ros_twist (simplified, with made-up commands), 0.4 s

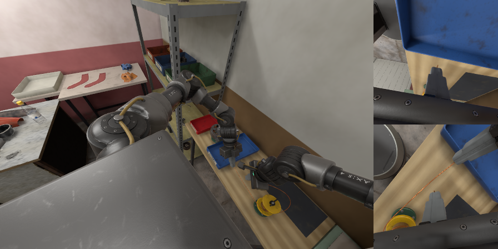R 470 86 909, 12 19 -97, 66 72 22, 0. L 476 182 880, -7 -49 -87, 99 -17 2, 0. Base. Camera 94 67 1534, 38 57 -73, 83 -55 0

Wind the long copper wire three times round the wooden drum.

right_twist: {linear: {x: -0.256, y: -0.042, z: 0.000}, angular: {x: -0.24, y: -0.05, z: 0.73}}
right_gripper: {position: 0.000}
left_twist: {linear: {x: 0.000, y: 0.000, z: 0.000}, angular: {x: 0.00, y: 0.00, z: 0.00}}
left_gripper: {position: 0.000}
cmd_vel: {linear: {x: 0.000, y: 0.000}, angular: {z: 0.000}}
